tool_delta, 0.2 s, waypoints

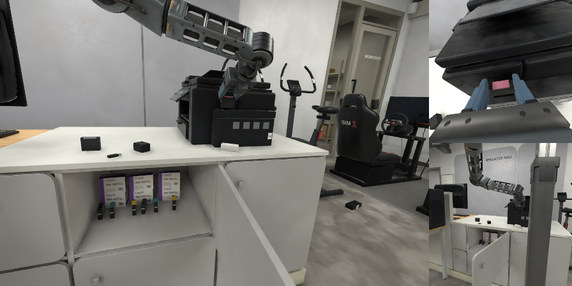R 52 -9 730, -27 51 82, 95 1 31, 51. Camera 480, 1 24 97, 100 -5 0

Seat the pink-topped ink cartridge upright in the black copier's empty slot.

R490500506499499500498
